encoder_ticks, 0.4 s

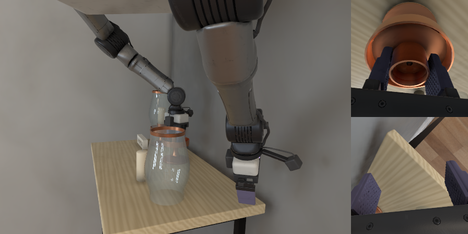R joints -62 -6 11 117 2 -31 92, 35 -300 92, 39 -16 -91, -89 18 -41, 94. L joints 63 -2 -123 68 71 -53 -134, 416 -53 97, 0 0 -100, -62 -78 0, 47. Torso joints 645. Base. Camera -573 -208 351, 97 16 -16, 16 -99 2
1347,1984,2173,3377,2075,1695,3095,94,2760,2025,648,2824,2861,1450,528,47,645,0,0,2048

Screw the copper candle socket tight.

1345,1983,2173,3381,2076,1694,3095,94,2765,2018,629,2818,2876,1465,381,38,643,0,0,2048
